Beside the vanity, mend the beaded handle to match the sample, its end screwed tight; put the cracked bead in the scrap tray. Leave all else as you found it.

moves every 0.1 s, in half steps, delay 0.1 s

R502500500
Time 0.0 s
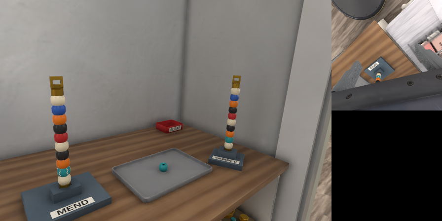C514 R437510288501600500404501473110e496435230

B501497502
B503489506
B505478513
B508466520
B511457525
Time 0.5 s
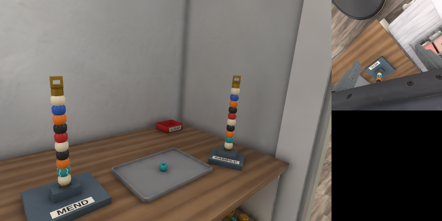C514 R441510289501600500405501470110e500435232

B513450529
B515444533
B516439536
B517437537
B518436538
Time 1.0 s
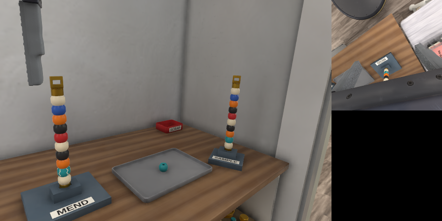C514 R457510297501600500409501459110e522435246

B517437537
B516441535
B514447532
B512455527
B510462523
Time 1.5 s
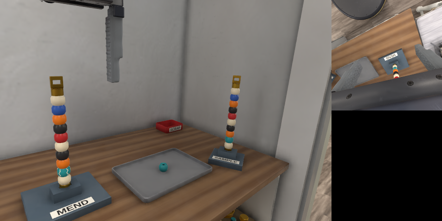C514 R474510308501600500415500447110e545435266

B507471517
B504483510
B502493504
hold
hold
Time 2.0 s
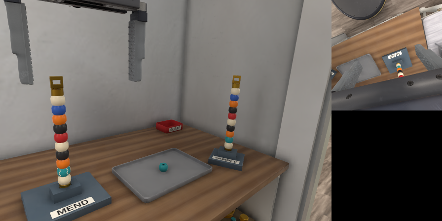C514 R479510312501600500417500444110e553435275

hold
hold
R495494510500500500460
R483490521500502500460
R469484540500502500460
R458476555500502502460
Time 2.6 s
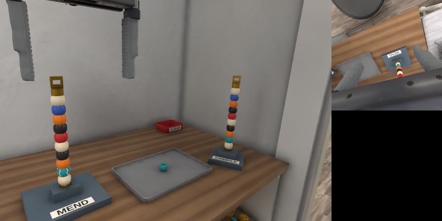C514 R477509314501600500417501444097e551435276

R448474566500504502460
R445474570500504502464
R443478572500504500500
R445482572
R445486572502502502500
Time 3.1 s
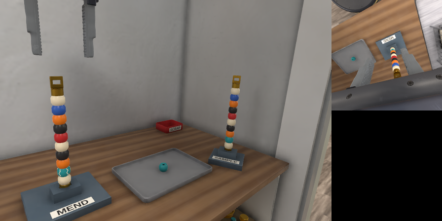C514 R464503329500600499416500446057e535440287

R450492565502502502500
R465496546500502500500
R478498530500502500500
R491498513
hold
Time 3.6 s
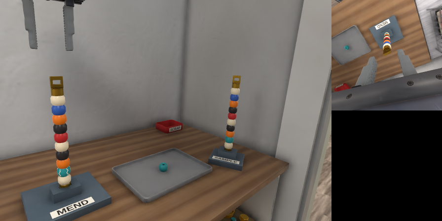C514 R451501346500600499414500448043e521450299

hold
hold
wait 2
R504498498
hold
hold
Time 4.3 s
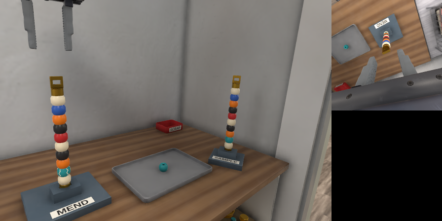C514 R451501346500600500414500449043e521450299

hold
B503498500
B511492500
B518486500
B518486500
B508493500
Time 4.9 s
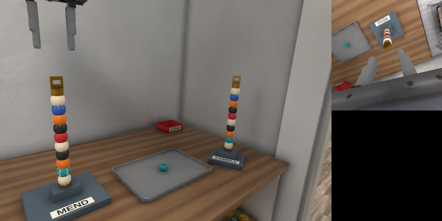C514 R451501351500600500414500449043e521450304

R502496494
hold
hold
hold
hold
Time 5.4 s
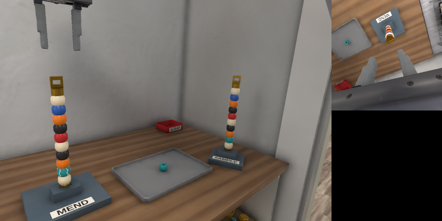C514 R451500354500600500414500449043e521450306

hold
R502502498500516500500
R502508496500538500500
R501514492500562500500
R501518488500580502500
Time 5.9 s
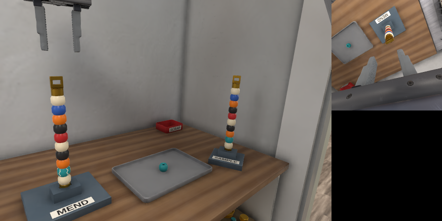C514 R451502354500600500408500460043e521450306

R501522488500588502500
R503522490498590500500
R501520490498592500500
R501520490500590502490
R501520490500578502500
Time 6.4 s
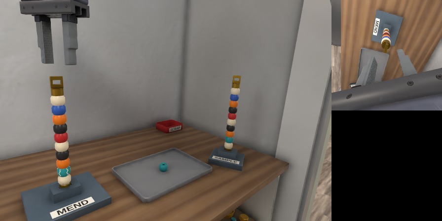C514 R451507351500600500405500531043e522449305

R501522492500560500500
R502526494500536500500
R502528498
R502518500
hold
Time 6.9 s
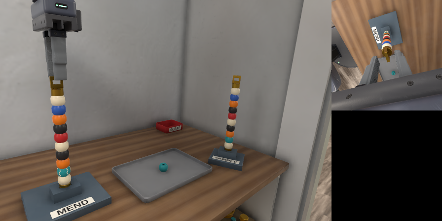C514 R451514349500600500435500576033e523448304

hold
hold
R502506498
R502514498500500500466
R502512498
hold
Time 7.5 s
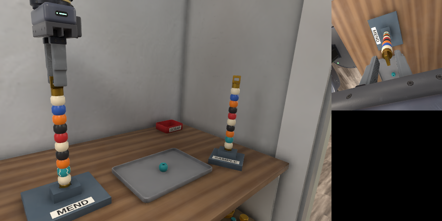C514 R451517349500600500435500576030e522448304

hold
hold
hold
R506498500500496500500
R504498500500476500500
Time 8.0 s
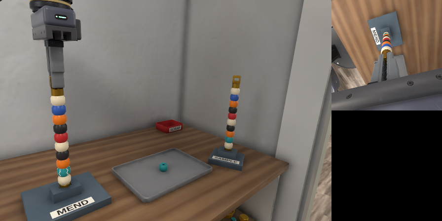C514 R450518349500600500435500576005e522449304

R504498498500450500500
R504498498500418500500
R504498498502396500500
R506498500502386500500
R506498500502384500500
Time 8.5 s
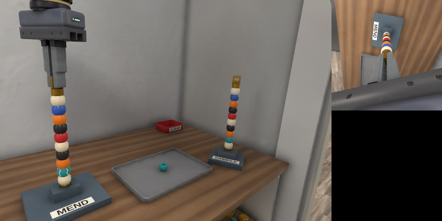C514 R450518349500600500404500529005e522449304

R506498498502382500500
R506498498502384500500
R506498500502384500500
R506498500502384500500
R506498500502384502500
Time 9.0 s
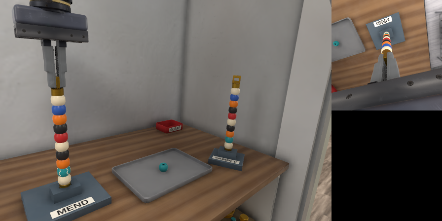C514 R450518349500600500422500437005e522449304

R506498498502382502500
R506498500502382502500
R506498500502382500500
R506498500500382500500
R506498500500384500500
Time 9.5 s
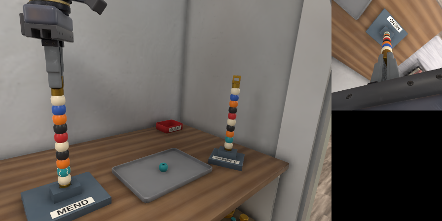C514 R450518349500600500530500404005e522449304

R506498500502382500500
R506498500502384500500
R506498500502384500500
R506498500502384500500
R506498500502384500500
